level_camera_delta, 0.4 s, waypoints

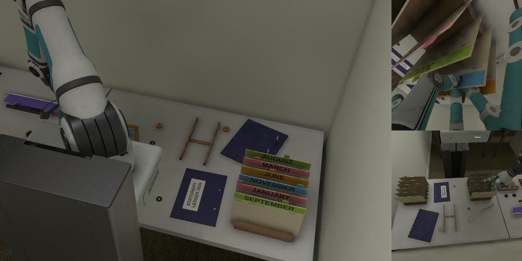R -341 978 1048, 42 91 -5, 23 -5 97, 0, tips 0 -5 144, 103 -33 138, 5 6 147, -5 6 147, -98 -32 141. Base. Camera 1135, 2 69 72, 100 -2 0

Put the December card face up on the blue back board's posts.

R528357495498498499530t500528477i488504507m481476475r519476474l498500498
